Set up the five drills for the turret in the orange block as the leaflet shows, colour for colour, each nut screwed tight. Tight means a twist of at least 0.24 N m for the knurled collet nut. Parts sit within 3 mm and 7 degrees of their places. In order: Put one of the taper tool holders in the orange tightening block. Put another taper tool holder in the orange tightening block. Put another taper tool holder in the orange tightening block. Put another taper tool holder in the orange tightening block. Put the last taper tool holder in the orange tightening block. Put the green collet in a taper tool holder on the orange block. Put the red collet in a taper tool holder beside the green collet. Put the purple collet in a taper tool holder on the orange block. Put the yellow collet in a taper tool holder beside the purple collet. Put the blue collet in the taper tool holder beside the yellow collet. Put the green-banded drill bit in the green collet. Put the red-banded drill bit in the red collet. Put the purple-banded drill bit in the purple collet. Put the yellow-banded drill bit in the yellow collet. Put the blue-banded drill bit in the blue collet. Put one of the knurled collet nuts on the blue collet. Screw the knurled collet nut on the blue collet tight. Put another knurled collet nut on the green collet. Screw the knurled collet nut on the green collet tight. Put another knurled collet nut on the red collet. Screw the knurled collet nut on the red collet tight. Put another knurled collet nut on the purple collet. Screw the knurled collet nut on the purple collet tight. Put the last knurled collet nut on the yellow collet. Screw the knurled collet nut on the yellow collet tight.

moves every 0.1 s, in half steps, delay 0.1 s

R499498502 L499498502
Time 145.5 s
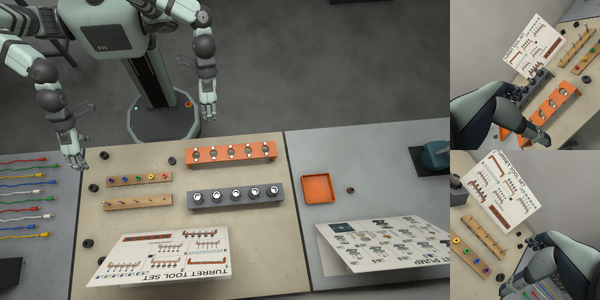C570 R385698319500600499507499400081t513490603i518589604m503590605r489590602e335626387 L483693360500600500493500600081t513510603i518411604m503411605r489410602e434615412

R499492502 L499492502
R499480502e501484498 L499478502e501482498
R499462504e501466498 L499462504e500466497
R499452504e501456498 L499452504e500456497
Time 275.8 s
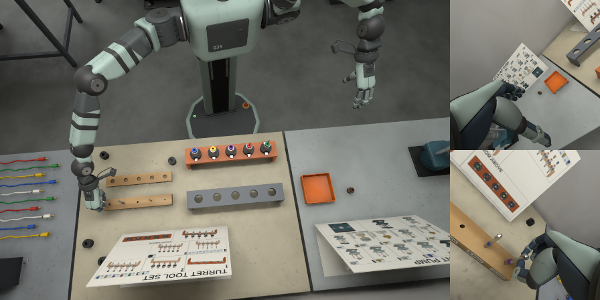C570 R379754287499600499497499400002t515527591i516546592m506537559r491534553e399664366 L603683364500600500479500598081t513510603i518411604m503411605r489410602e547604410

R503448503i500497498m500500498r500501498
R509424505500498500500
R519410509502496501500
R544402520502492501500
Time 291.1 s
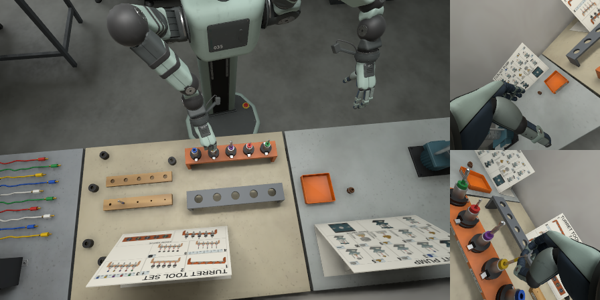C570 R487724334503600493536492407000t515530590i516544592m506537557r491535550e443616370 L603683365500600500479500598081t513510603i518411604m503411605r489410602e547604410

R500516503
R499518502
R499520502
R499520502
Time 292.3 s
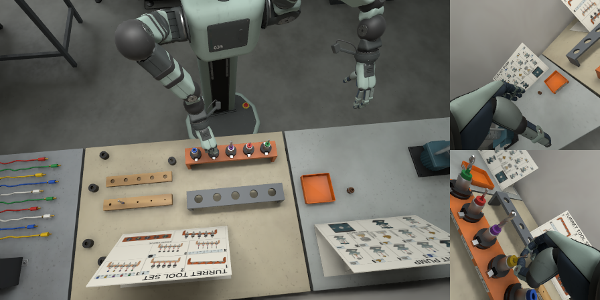C570 R487731334503600493536492407000t515530590i516544592m506537557r491535550e446622365 L603683365500600500479500598081t513510603i518411604m503411605r489410602e547604410

Rt500501500i500499500
Rt500499500i500501500
hold
Rt500499500i500501500
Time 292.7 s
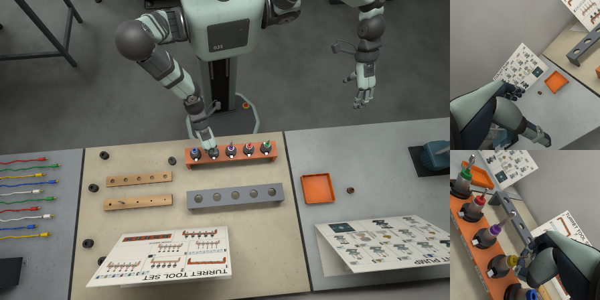C570 R487731334503600493536492407000t515529591i516545592m506537557r491535550e446622364 L603683365500600500479500598081t513510603i518411604m503411605r489410602e547604410

Rt500499500i500501500
Rt500497500i500503500
Rt500494500i499508499m500500502r500500501
Rt500493500i499510499m500500503r500499503
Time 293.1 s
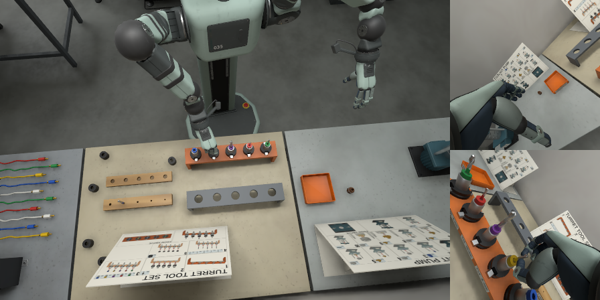C570 R487731334503600493536492407003t515527591i516547592m506537557r491535550e446622364 L603683365500600500479500598081t513510603i518411604m503411605r489410602e547604410

Rt500496500m500500504r500499504
Rt500499500i499504500
Rt500501500r500500502
R500494503m499500501
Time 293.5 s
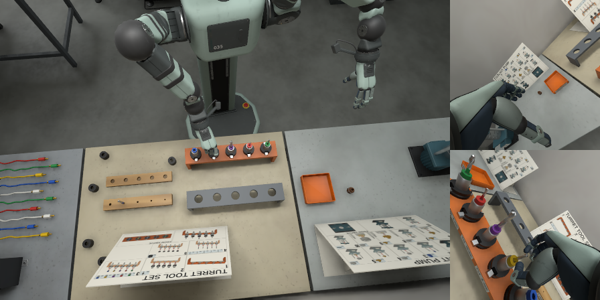C570 R487731334503600493536492407012t514522591i515556591m506537561r492534554e446622364 L603683365500600500479500598081t513510603i518411604m503411605r489410602e547604410

R500476503r500500501
R496456502
R478452491500502500500
R453462480500504500500e434484524
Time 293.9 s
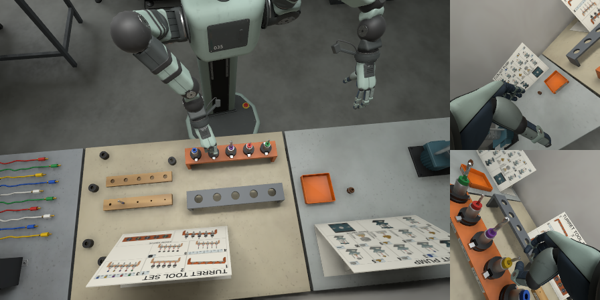C570 R486725334504600493536492407012t514522590i514557591m505537562r491534555e444618368 L604683364500600500479500598081t513510603i518411604m503411605r489410602e547604410

R424480462502508501500e408504517
R399496448502510501500
R384510444502512501500
R380516443502514501500
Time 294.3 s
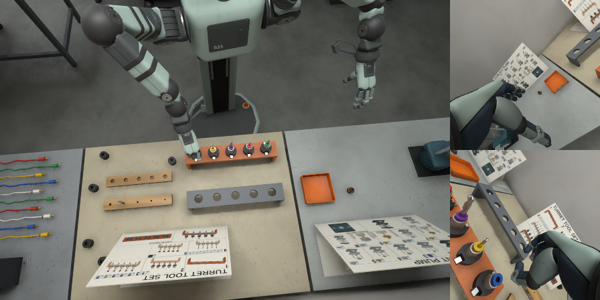C570 R469722325502600494530493405012t514522590i514557591m505537562r491534555e427618372 L603683365500600500479500598081t513510603i518411604m503411605r489410602e547604410

R380520443503516500500
R379522441503516500500
R380522440502516501500
R380522440503516503500
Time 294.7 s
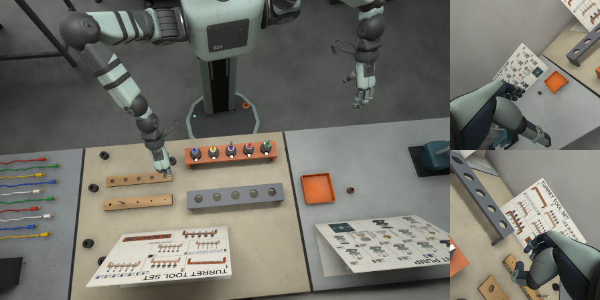C570 R444727313501600496520496402012t514522590i514557591m505537562r491534555e410625375 L603683365500600500479500598081t513510603i518411604m503411605r489410602e547604410

R381522441503516503500
R381522441502516501500e473542492
R383524442502516501500e475550486
R383528445502514501500e484554478
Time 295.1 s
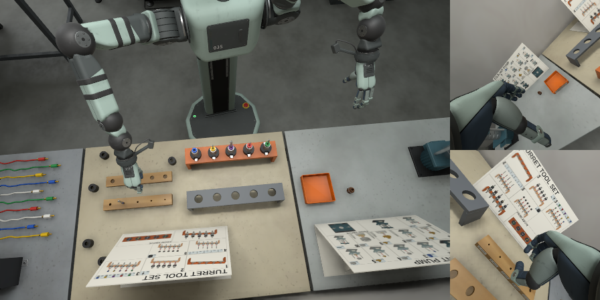C570 R418732300500600498508498400012t514522590i514557591m505537562r491534555e403633375 L603683364500600500479500598081t513510603i518411604m503411605r489410602e547604410

R392532447502512501500
R406534455500510500500
R434534466
R458532481
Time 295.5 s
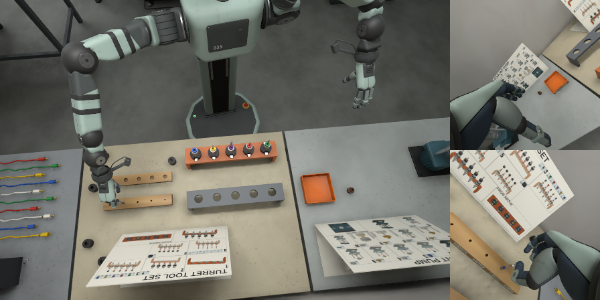C570 R397740290500600500501500400012t514522590i514557591m505537562r491534555e400644370 L603683364500600500479500598081t513510603i518411604m503411605r489410602e547604410

R483520493499502502500
hold
hold
hold
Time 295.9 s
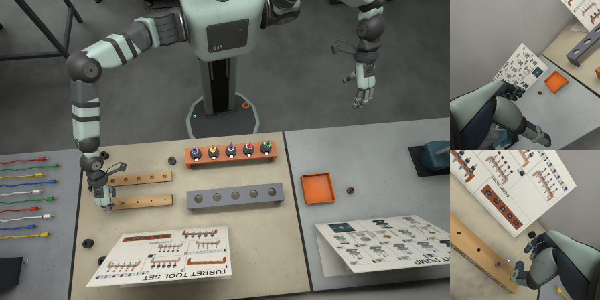C570 R393743288499600499500499400012t514522590i514557591m505537562r491534555e401650368 L603683364500600500479500598081t513510603i518411604m503411605r489410602e547604410

hold
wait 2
R503496503
hold
hold
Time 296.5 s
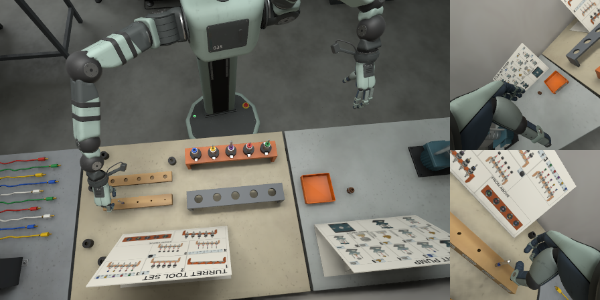C570 R393743288499600499500499400012t514522590i514557591m505537562r491534555e401650368 L603683364500600500479500598081t513510603i518411604m503411605r489410602e547604410

hold
R503518503
R503540503
R503554503
R503550503
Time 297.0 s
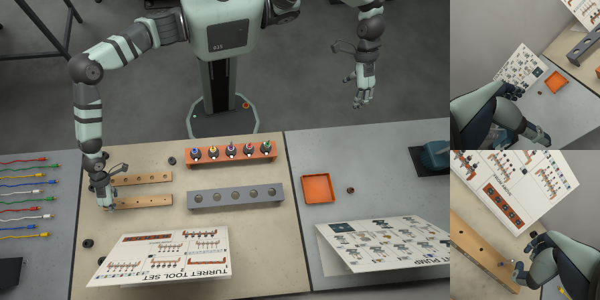C570 R393747288499600499500499400012t514522590i514557591m505537562r491534555e401653366 L603683365500600500479500598081t513510603i518411604m503411605r489410602e547604410

R502538504
R502520501500500500500
R502506501
hold
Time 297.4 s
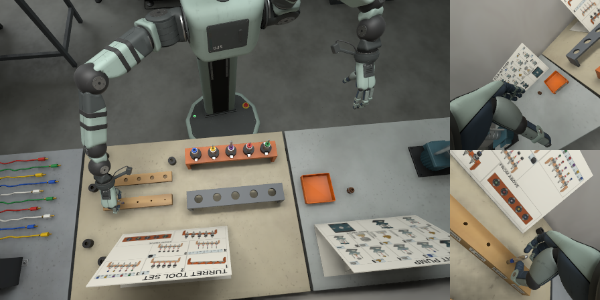C570 R393756288499600500500500400012t514522590i514557591m505537562r491534555e402659364 L603683364500600500479500598081t513510603i518411604m503411605r489410602e547604410

R502498504
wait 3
Rt500503500i500497500
R502498501t500505500i500495500
hold
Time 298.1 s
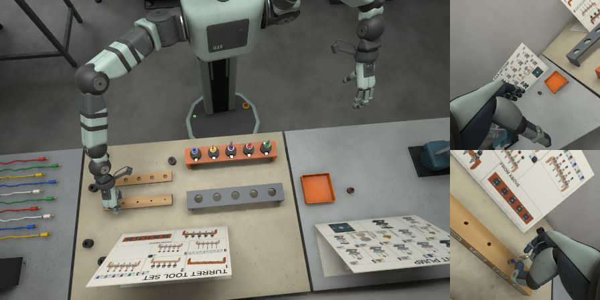C570 R394756288499600500500500400011t514523591i514556591m505537562r491534555e403660364 L603683364500600500479500598081t513510603i518411604m503411605r489410602e547604410

Ri501495500
Ri501495500
R500496503t500501500i501495500
Rt500502500i500495500
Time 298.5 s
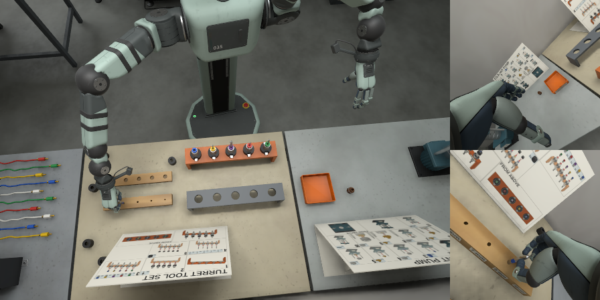C570 R394756288499600500500500400003t514527591i515550592m505537562r491534555e403660364 L603683364500600500479500598081t513510603i518411604m503411605r489410602e547604410

Rt500503500i500495500
Rt500504500i500495500
Rt500501499i500498499
Rt501502498i501498497m500500498r500500498
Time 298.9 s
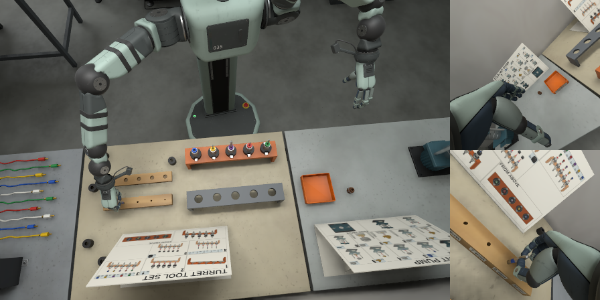C570 R393756288499600500500500400000t514529591i515546593m505536562r491534555e403660364 L603683365500600500479500598081t513510603i518411604m503411605r489410602e547604410

Rt501504498i501496497m500500497
R502494501r500500497
R502472501t500504499i500496499m500500497
R506448505
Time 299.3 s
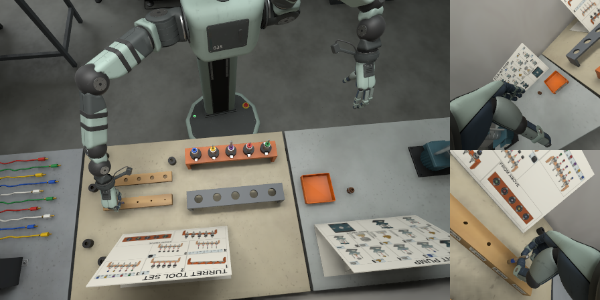C570 R393756288499600500500500400000t515529590i516546592m505537559r492534553e403660364 L603683364500600500479500598081t513510603i518411604m503411605r489410602e547604410

R525434517500498500500r500501498
R549430532500494500500
R577430549500490500500
R598434562500490500500e497426540
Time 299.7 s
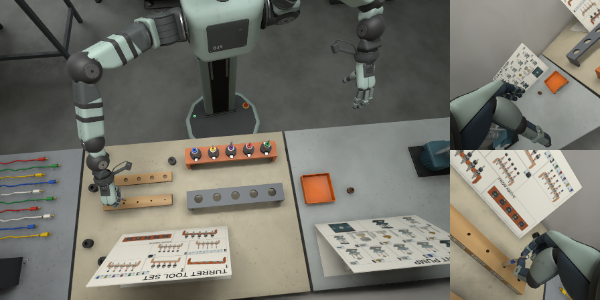C570 R398745290499600500501500400000t514529591i516545592m505537557r491535551e401648368 L603683364500600500479500598081t513510603i518411604m503411605r489410602e547604410

R608440568500488500500
R611444571500486500500
R614446571500484500500
R615448572502484501500
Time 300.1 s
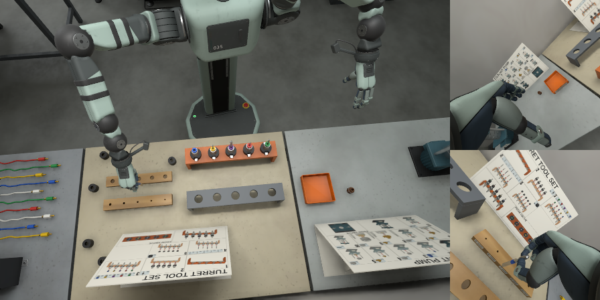C570 R419732303500600499510499401000t514529591i516545592m505537557r491535551e401633376 L603683365500600500479500598081t513510603i518411604m503411605r489410602e547604410

R614450573502486501500
R614450573500486500500e541448514
R614452573501486498500e548450513
R614456571501488498500e563450507
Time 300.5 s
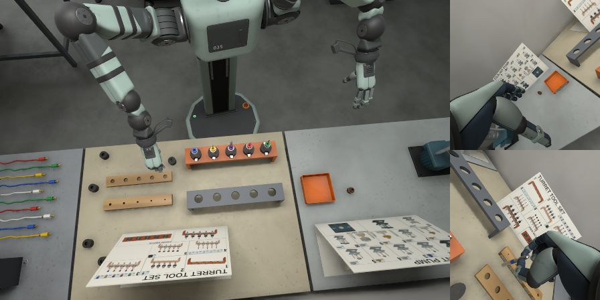C570 R443722318499600498520499402000t514529591i516545592m505537557r491535551e409621381 L603683364500600500479500598081t513510603i518411604m503411605r489410602e547604410

R603468564502490501500e574456501
R589482557e573466495
R559506539501496498500e556486482
R531524522e535504472
